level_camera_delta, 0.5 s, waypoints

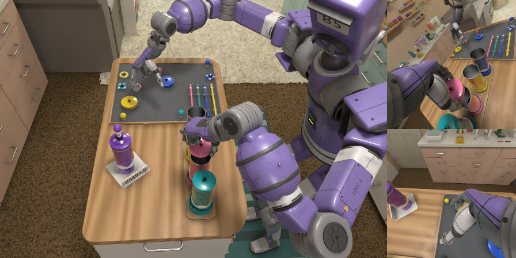R -127 706 787, 24 83 -51, -92 35 14, 85, tips 15 -3 125, 24 97 125, 6 96 126, -10 40 66. L 51 653 488, 0 100 0, 80 0 -60, 57, tips 15 -9 124, 24 -81 126, 6 -82 125, -10 -43 56. Base. Camera 849, 4 76 64, 100 -5 0

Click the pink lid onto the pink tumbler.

R427564529547466534501t500499500i500500500m500500500r500500500 L500500500500500500485t502478497i499512499m500511498r500500500 B500500500
